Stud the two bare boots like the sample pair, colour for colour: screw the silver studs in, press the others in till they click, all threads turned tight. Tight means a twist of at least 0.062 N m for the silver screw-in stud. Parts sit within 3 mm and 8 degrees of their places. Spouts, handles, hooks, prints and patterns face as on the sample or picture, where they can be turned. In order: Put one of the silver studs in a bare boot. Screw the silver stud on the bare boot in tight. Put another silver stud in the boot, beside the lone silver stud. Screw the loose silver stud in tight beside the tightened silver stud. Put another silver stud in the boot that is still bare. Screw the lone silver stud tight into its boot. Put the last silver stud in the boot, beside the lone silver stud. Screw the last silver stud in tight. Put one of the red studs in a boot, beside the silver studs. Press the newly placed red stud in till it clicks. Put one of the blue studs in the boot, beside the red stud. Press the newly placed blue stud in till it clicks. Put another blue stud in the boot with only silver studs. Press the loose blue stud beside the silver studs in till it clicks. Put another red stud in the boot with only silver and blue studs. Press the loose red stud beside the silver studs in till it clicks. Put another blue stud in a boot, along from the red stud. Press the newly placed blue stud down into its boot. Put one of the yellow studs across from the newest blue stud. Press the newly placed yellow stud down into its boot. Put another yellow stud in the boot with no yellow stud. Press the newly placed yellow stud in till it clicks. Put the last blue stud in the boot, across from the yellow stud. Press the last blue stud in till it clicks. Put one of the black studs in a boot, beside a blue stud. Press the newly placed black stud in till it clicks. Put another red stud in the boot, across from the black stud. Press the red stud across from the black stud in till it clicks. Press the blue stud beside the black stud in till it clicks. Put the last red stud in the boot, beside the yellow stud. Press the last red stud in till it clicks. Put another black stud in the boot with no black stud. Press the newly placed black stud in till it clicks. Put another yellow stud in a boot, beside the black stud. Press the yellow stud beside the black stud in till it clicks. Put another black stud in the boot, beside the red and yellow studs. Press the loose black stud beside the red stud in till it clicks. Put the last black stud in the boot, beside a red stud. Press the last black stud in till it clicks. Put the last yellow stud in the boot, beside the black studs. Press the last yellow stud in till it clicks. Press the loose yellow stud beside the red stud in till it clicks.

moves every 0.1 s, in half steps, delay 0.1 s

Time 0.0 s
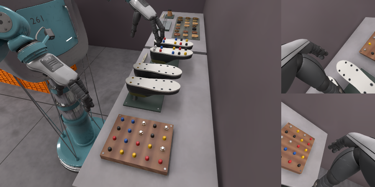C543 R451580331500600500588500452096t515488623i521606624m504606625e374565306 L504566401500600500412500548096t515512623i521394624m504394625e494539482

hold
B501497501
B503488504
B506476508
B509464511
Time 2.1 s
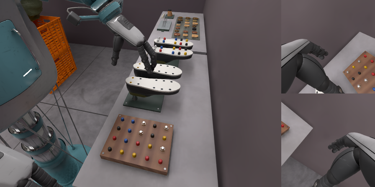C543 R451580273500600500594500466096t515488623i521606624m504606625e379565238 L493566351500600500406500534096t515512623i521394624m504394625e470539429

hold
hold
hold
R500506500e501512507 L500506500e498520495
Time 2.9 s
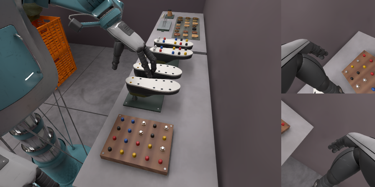C543 R451585273500600500594500466096t515488623i521606624m504606625e379572240 L493570350500600500406500534096t515512623i521394624m504394625e469549426

Re504530522 Le486552475
hold
hold
hold
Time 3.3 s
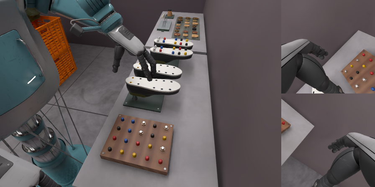C543 R451587273500600500594500466096t515488623i521606624m504606625e379579244 L493572350500600500406500534096t515512623i521394624m504394625e467561421

hold
L499500502
hold
L500500500i501500500
Li502500500m501500500
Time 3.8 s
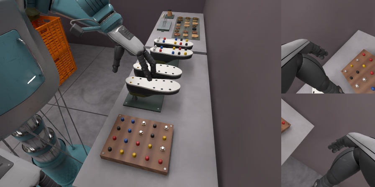C543 R451587273500600500594500466096t515488623i521606624m504606625e379579244 L493572350500600500406500534096t515512623i521394624m504394625e467561422

Li502500500m502500500
hold
hold
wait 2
L505490503500506500500t500499500i501505501m500502500
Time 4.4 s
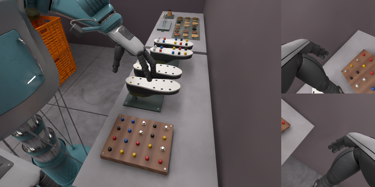C543 R451587273500600500594500466096t515488623i521606624m504606625e379579244 L493572350500600500406500534096t515512623i523394624m506394625e467561422

L510484507500510500500t500493501i501510501m500507500e508480520
L518506514500514500500t500488501i500514501m500512500e502480539
R500498500 L525538518500516500500t500485501i500512500m500512500e487496550
L525576518500520500500t500487500i500511500m500512500
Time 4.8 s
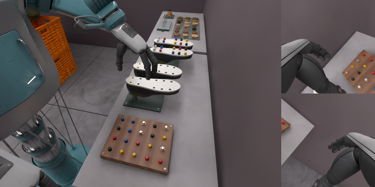C543 R451587273500600500594500466096t515488623i521606624m504606625e379579244 L496574352500600500410500543078t515500624i524409626m506405625e466558428

L522598514500520500500t500488500i500511500m500512500e460538545
L517612511500520500500t500487500i500512500m500512500e457544538
L513616509500522500500t500487500i500511500m500512500
L510618507500522500500t500489500i500512500m500512500
